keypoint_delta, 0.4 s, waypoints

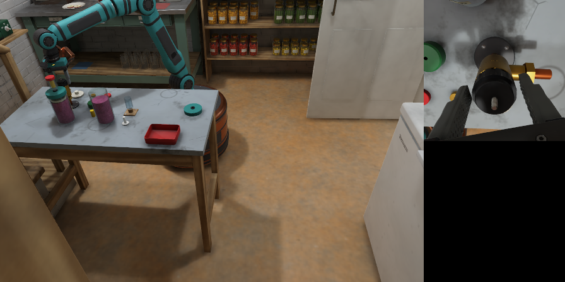R -806 733 1461, 0 100 0, -99 0 -14, 58. Base. Camera 1674, -4 62 78, 100 6 0

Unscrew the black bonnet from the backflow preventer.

R500500500483500474515500528 B500500500
